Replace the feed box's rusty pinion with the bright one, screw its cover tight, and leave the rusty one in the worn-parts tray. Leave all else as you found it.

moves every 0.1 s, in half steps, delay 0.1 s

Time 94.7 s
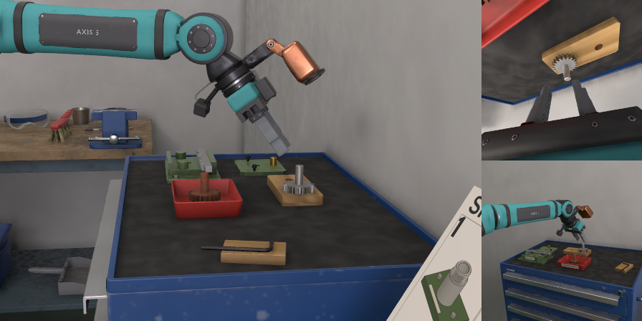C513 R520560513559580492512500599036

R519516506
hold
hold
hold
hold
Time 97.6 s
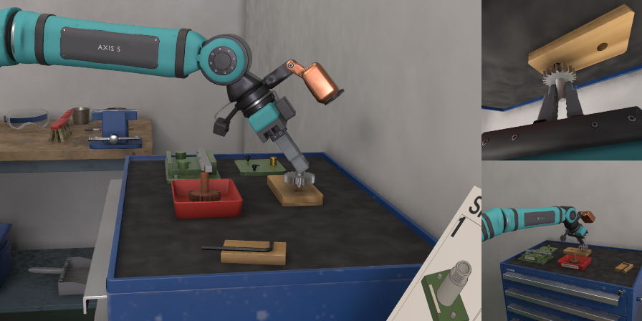C513 R527567514559580493512500599013

R468460526499494496500
R448470543499492496500
R428482561500488494500
R414490573500486494500
R406492581500484492500
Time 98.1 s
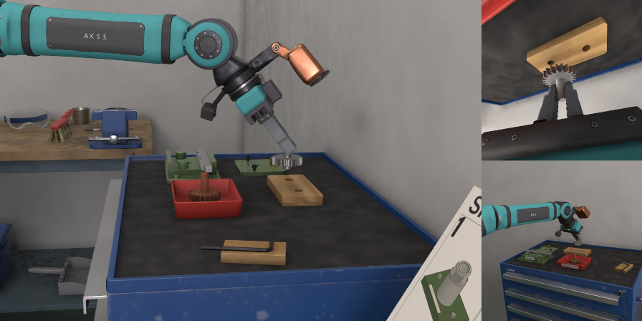C513 R521561520561579495507500600013

R400492586502484492500
R398494587502482492500
R398494587500482492500
R399494585500482494500
R401494584500484494500
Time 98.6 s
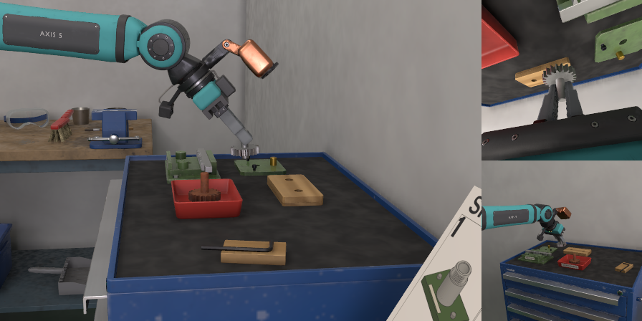C513 R501560537566575503496500600013

R406494579500484494500
R414494573500486492500
R423496565500488492500
R431498559502488494500
R443508548501490496500
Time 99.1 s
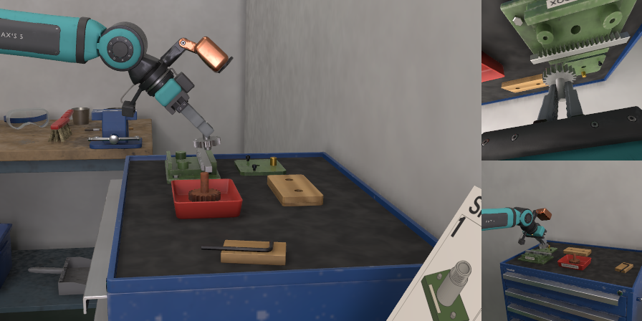C513 R483559553570571510485501599013

R456520537501492496500
R471530523
R482534513
R490526505
hold
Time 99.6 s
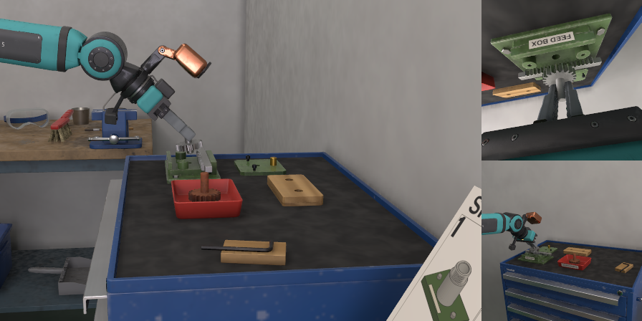C513 R474564560571569514480501598013

hold
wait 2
R499498498
R497504497
R497508497
R497510497498500501500
